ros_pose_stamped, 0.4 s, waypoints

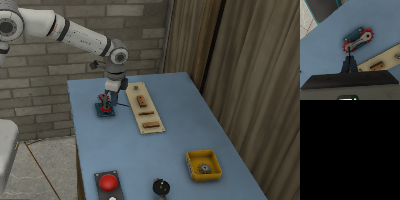R 548 169 78, 0 0 -100, 27 96 0, 3. Camera 529 -864 910, 12 78 -61, 99 -7 11
pose: {position: {x: 0.5477, y: 0.1692, z: 0.0784}, orientation: {x: 0.139, y: 0.990, z: 0.002, w: 0.001}}
gripper: {position: 0.0029}

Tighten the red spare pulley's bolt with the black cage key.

pose: {position: {x: 0.5477, y: 0.1692, z: 0.0824}, orientation: {x: 0.139, y: 0.990, z: 0.001, w: 0.001}}
gripper: {position: 0.0002}
